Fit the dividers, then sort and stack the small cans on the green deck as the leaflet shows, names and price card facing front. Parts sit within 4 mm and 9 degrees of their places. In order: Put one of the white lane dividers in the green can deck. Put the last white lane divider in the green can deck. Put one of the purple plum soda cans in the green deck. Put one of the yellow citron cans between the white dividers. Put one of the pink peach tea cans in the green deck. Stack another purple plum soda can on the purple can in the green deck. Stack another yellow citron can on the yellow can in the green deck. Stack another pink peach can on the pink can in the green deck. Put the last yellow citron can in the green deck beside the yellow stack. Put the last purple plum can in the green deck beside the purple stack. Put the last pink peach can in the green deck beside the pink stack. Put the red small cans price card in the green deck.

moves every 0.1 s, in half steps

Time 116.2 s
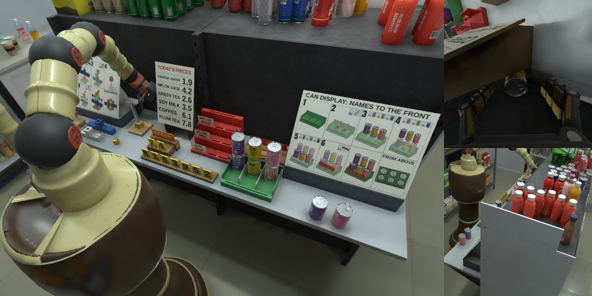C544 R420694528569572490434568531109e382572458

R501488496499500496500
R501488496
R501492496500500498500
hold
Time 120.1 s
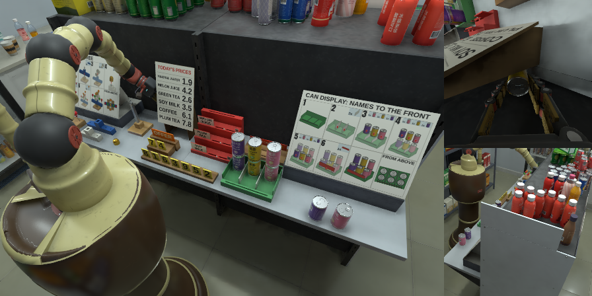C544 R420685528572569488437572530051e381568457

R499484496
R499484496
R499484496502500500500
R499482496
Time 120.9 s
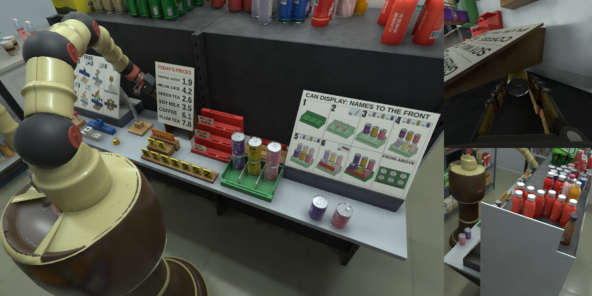C544 R420681528572568488437572530051e381564456

R499484496
R499482496
R497482496
R497482496
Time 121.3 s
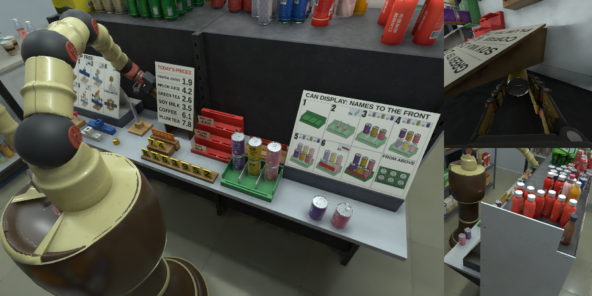C544 R419678528572568489437572530051e380562455

R499484496502498500500
R499486496
hold
hold
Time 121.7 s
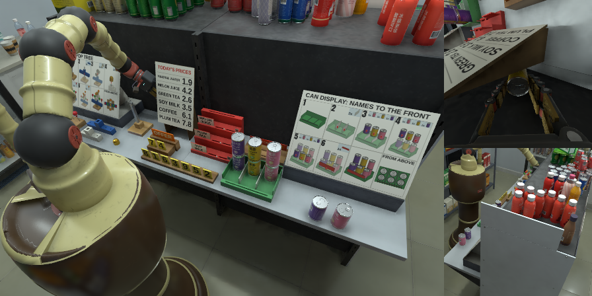C544 R419677528572569490437571530051e380560454

hold
R500484498
R498472498
R496464499
R495464497
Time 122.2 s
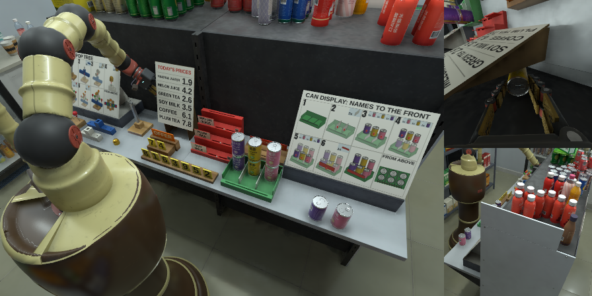C544 R419673528572569490436571530051e380557454

R493464497
R492462499
R488464502502500502500
R483464505503500504500
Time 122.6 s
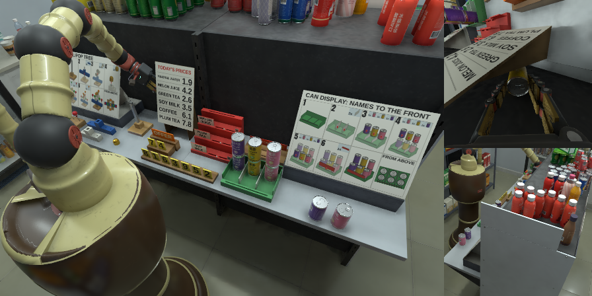C544 R417667528572569490436571530051e380553452

R477466508503500508500
R473470508506500509500
R471474509506500509500
R469472511506500509500
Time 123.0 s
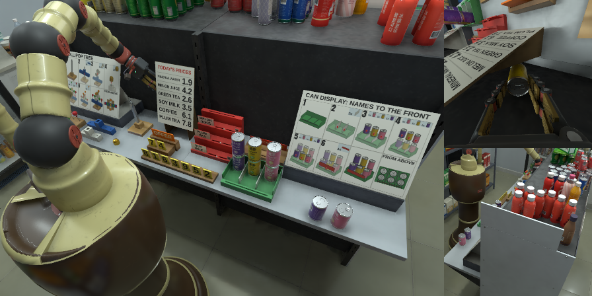C544 R412661531567574493432566532051e379548450

R467472511506500511500
R467472511506500511500
R465472510506500513500
R462470506507500517500
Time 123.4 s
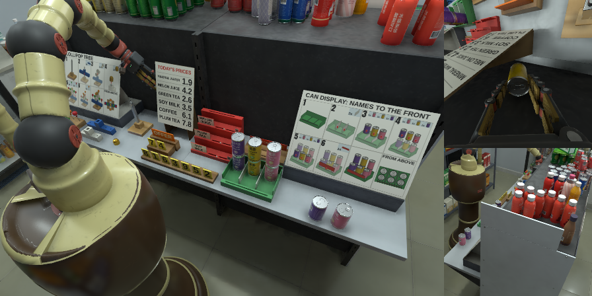C544 R405657534561579496427558535051e378544448

R458470492512500524500
R456472477515500532500
R453474461518500538500
R453480449518500538500
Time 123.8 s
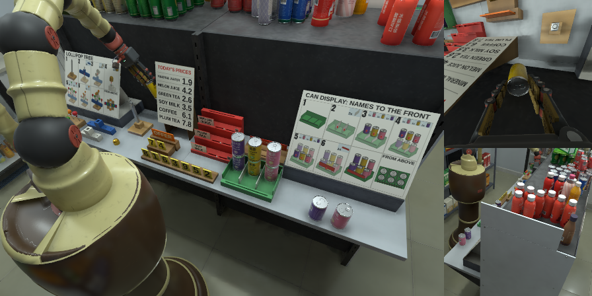C544 R397653532546589503418541539051e380530439

R455488432513500530500
R457494418508502523500
R459500409507502517500
R461504405506500515500
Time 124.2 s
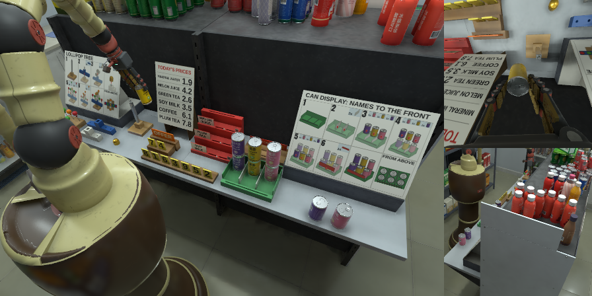C544 R387651518527595512412520542051e382517426

R462506401504500514500
R464504400504500512500
R465508404504500512500
R465516408504500512500
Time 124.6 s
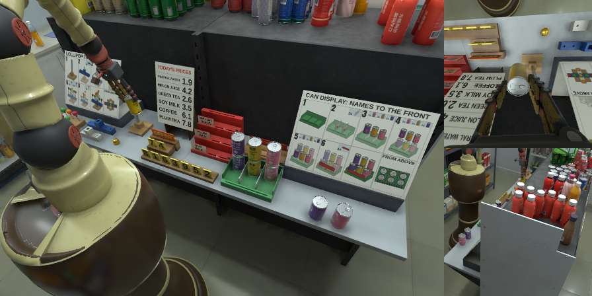C544 R379653496518597518410508543051e381509412

R471530420502500512500
R477546433502500510500
R486562450501500506500
R493568467501500504500
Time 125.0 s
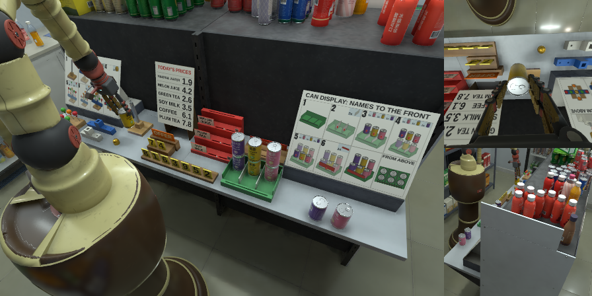C544 R374663483511597520410502543051e380510409

R497570480
R502568490
R503568491
R503564493
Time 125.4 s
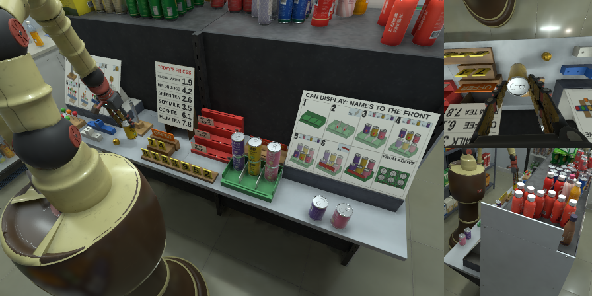C544 R374678480510598519410501543051e379519416

R503552493
R503536493
R501516496
hold
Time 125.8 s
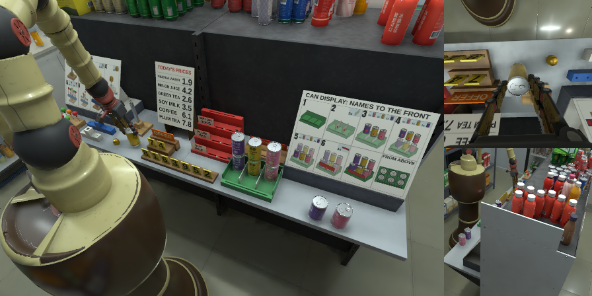C544 R374687480510598519410501543051e378527419

hold
hold
hold
R499498496
R499502496500500502500
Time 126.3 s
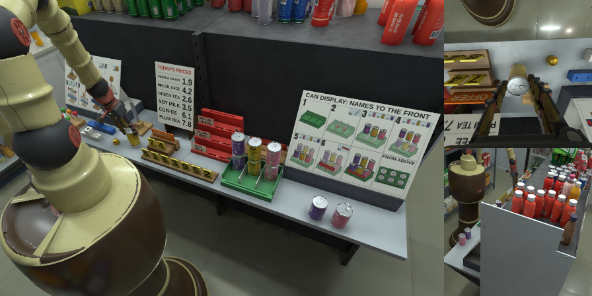C544 R374687480510598520410501543051e378527419

R499506496
R500506498
R500504498502500500500
R499504496
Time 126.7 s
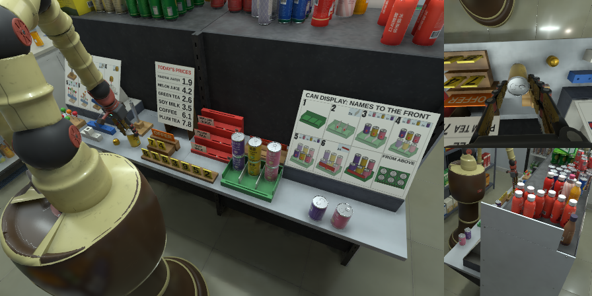C544 R374690480510598520410500543051e379528420

R499504494
R499496496
hold
hold
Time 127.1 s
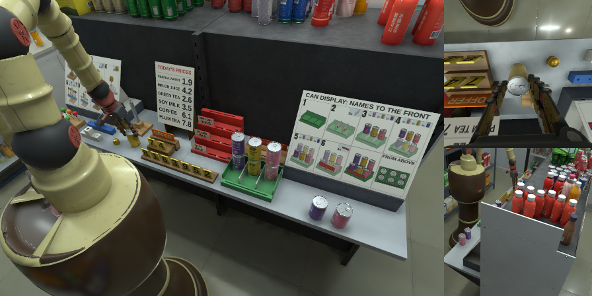C544 R374690480510597520410500543051e378529419

hold
hold
hold
R501496496500500500519
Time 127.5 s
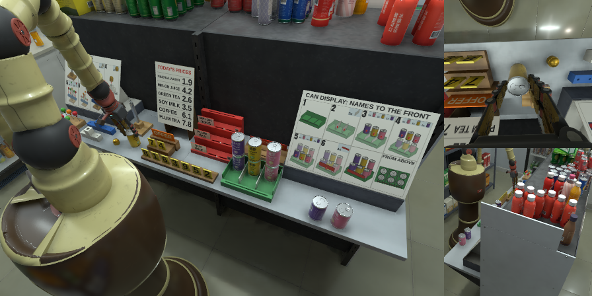C544 R374690480510597520410500543050e378529419

hold
hold
hold
hold
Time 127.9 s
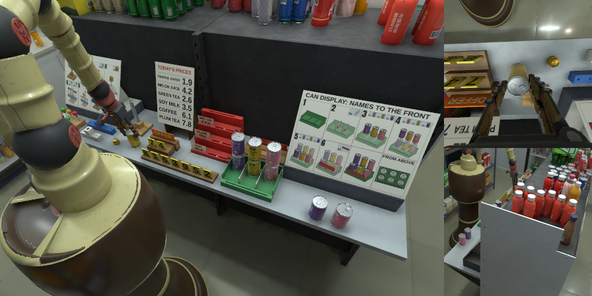C544 R374690480510598520410500543055e379528420

hold
hold
hold
R500498498500498500500
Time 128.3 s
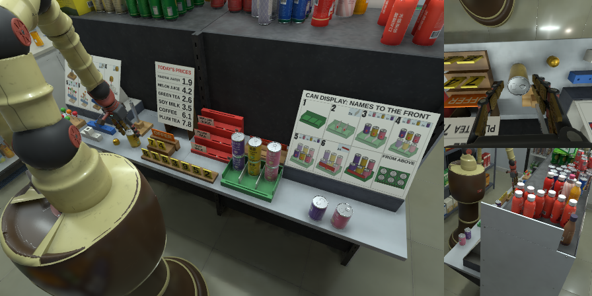C544 R374690480510598520410500543070e379528420

R500498498498486498500
R499496496495472497500
R499496496491456495500
R500496498487444494500
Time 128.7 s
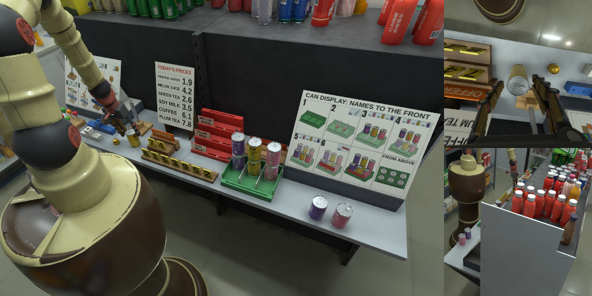C544 R374690480508598517402504520070e378527423

R500498498485436494500
R500498498485434494500
R501496496487434496500
R499494496488434498500
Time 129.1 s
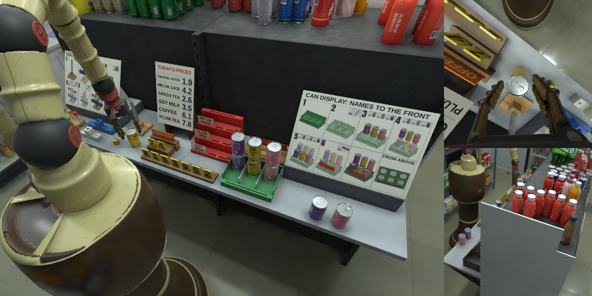C544 R374690480505599510404507473070e379524432

R499496496488434498500
R500496498488432500500
R501496496490432500500
R502496498490436502500
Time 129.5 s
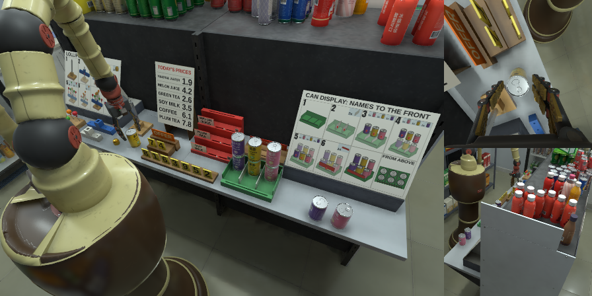C544 R374689480502600503428503431070e380523436

R499498496492448501500
R500496498494464503500
R499496496498482502500
R499496496500494500500
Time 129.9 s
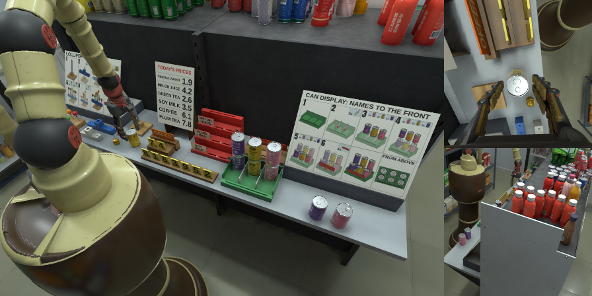C544 R374689480500600500445500417070e381524437

hold
hold
hold
R502496498500500500494
R504496499500500500475
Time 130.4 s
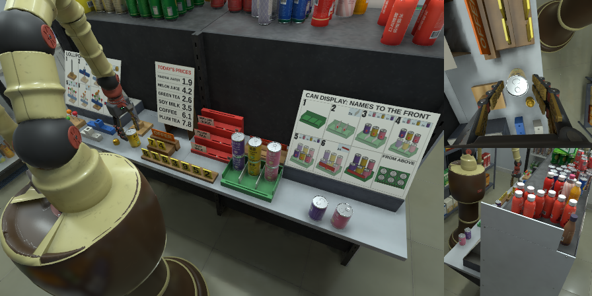C544 R374689480500600500445500417070e381524437

hold
hold
hold
hold
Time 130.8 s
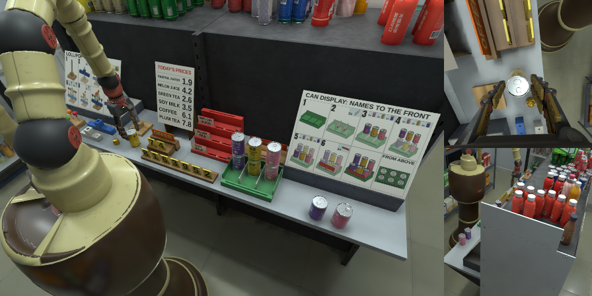C544 R374689480500600500445500417059e381524437

hold
hold
hold
R501494496
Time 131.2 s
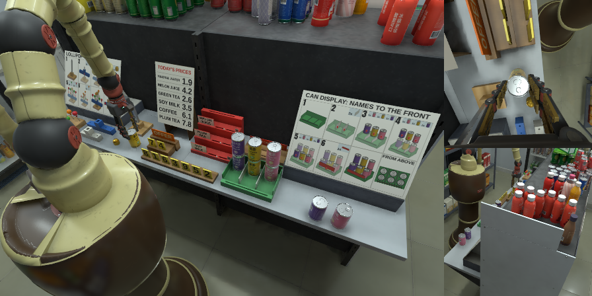C544 R374689480500600500445500417050e381524437

R501480496
R500460498
R500430498
R505408493500502500500
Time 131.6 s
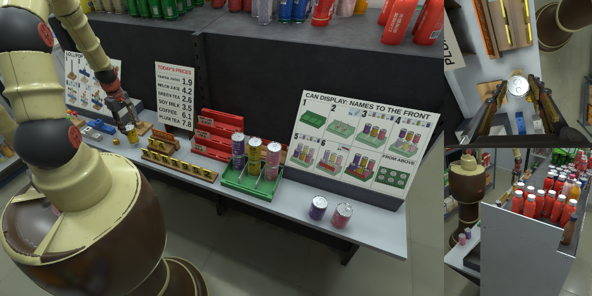C544 R374680480500600500445500417050e382519433

R518400487500508500500
R535410478500514500500
R559436464500524500500
R578460453498530500500
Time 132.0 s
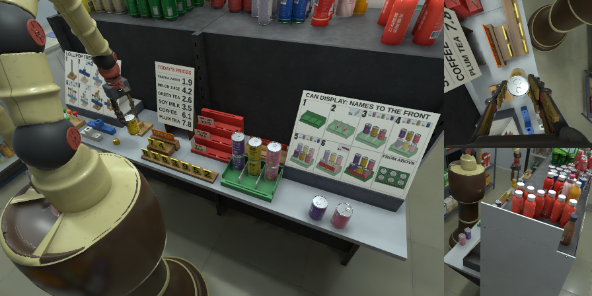C544 R381665476500600501437501422050e387506420

R591482445498536500500
R597490444500538498500
R598496440500540498500
R596496440500540498500
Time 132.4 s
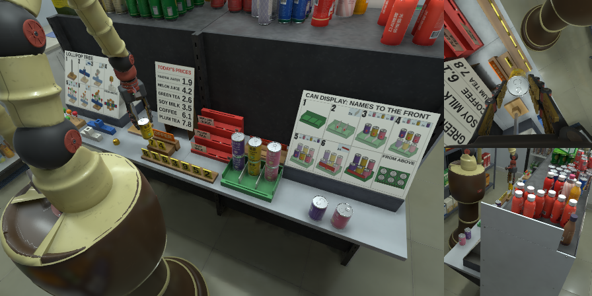C544 R403663464499600500417500445050e398502414

R596496440500540498500
R598496440500538498500
R598496442500538498500
R598496442500540498500
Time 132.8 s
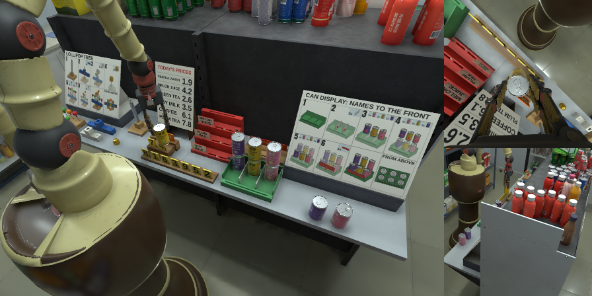C544 R424663452499600501405500470050e409500408

R598496440498540498500
R598496440498540498500
R598496440500540498500
R598496442500538498500
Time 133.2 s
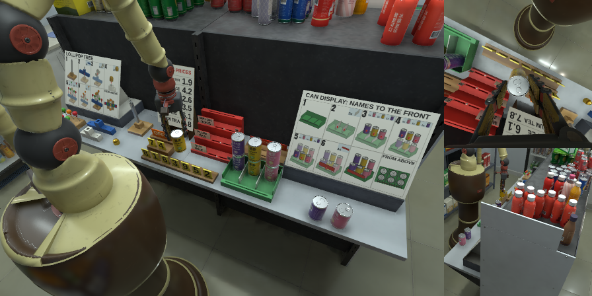C544 R444663440499600501400499498050e420499401

R598496442500538498500
R600496442498538498500
R600496444498536498500
R603496445500532498500
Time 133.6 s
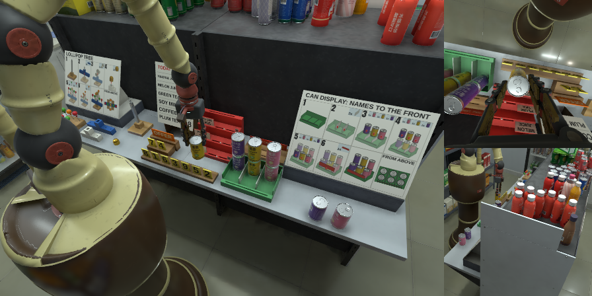C544 R464663429499600500403499524050e431500395

R603496447499528496500
R603496449499524496500
R604496451498522498500
R604496453498518498500
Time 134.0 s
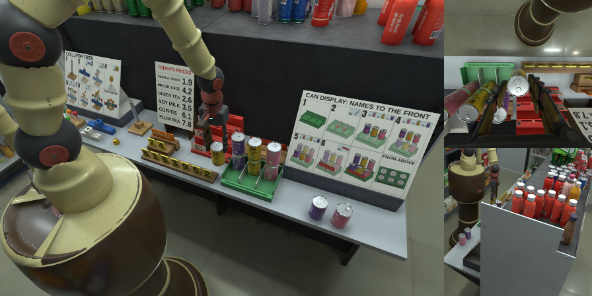C544 R486663419499600500409499540050e442502389

R604496453500516498500
R602502456500516498500
R593518463500514498500
R579536471499512496500
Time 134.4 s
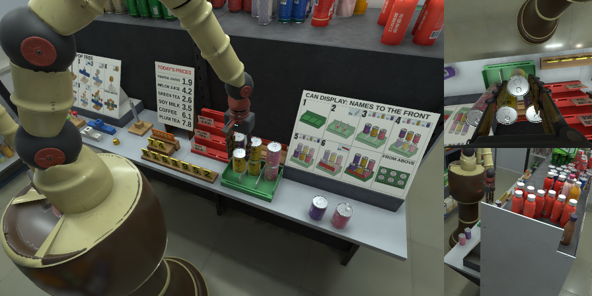C544 R504664412499600500413498549050e454507384

R554558483499508496500
R534568495500504498500
R514560502500502498500
R505540503
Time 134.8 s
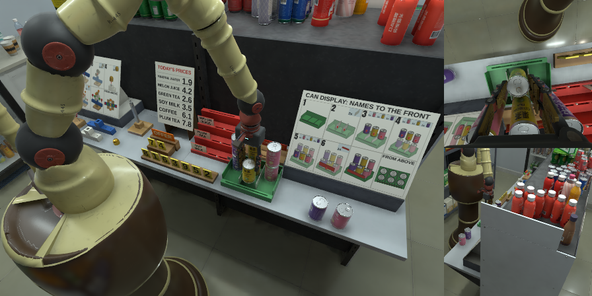C544 R513679410499600500415500553050e465518386

R496516503
R496502501
hold
hold
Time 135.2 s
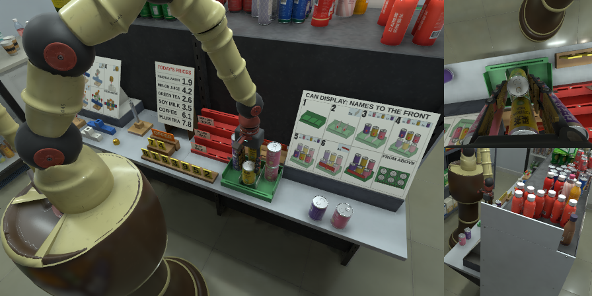C544 R513680410500600500415500553050e466519387

hold
hold
R496496503
R494496503
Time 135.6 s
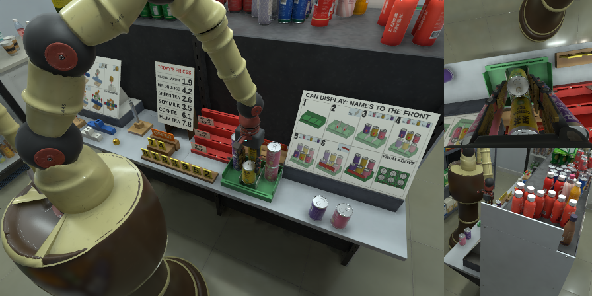C544 R513680411500600500415500553050e466519387

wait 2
R498496500
hold
R498498500
R498500500
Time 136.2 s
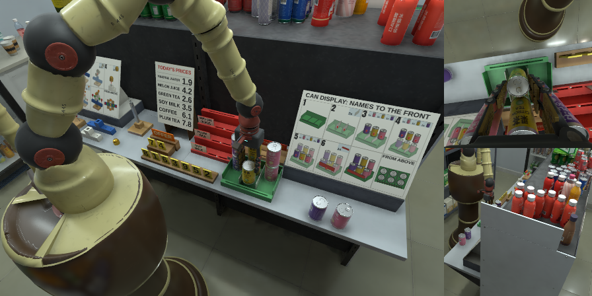C544 R513681411500600500415500553050e466520388

R500502502
R500504502
R500506502500502500500
R498506500
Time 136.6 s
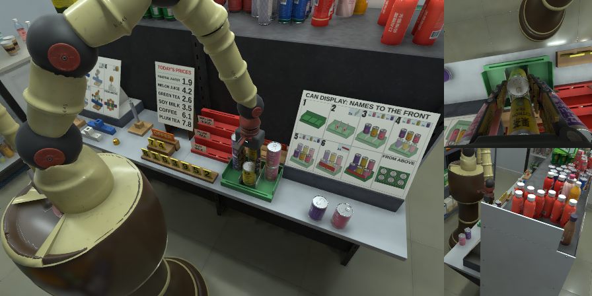C544 R513683411500600500415500553050e467521388

R498504500
R498504500
R498504500
R498504500
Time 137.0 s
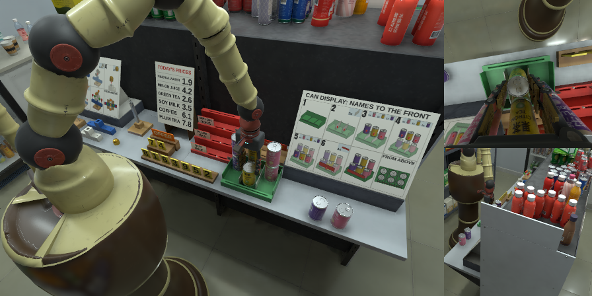C544 R513684411500600500415500553050e468523389

R498504500500500500514
R498504500500500500513
hold
hold
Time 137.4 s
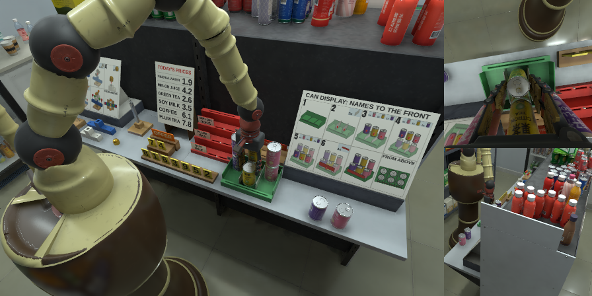C544 R513685412500600500415500553058e468523389

hold
hold
hold
hold
